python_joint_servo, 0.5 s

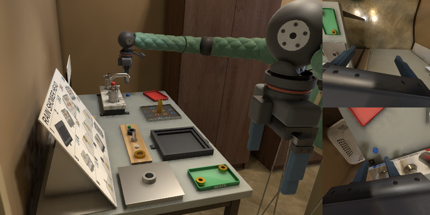R joints 76 62 -71 87 83 -95 20, 829 -540 97, 0 0 -100, -6 100 0, 46. L joints 93 82 -76 125 -80 104 -136, 560 468 253, 0 0 -100, 0 100 0, 110. Torso joints 624. Base. Camera 785 811 493, -10 -92 -38, -99 9 5
right.servo_j([1.320, 1.081, -1.237, 1.514, 1.446, -1.664, 0.346])
right.gripper.move(0.046)
left.servo_j([1.630, 1.440, -1.326, 2.176, -1.393, 1.812, -2.382])
left.gripper.move(0.110)
torso.move(0.624)
base.move(0.000, 0.000, 0.000)

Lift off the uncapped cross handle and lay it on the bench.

right.servo_j([1.411, 0.936, -1.192, 1.320, 1.416, -1.778, 0.709])
base.move(0.000, 0.000, -0.001)
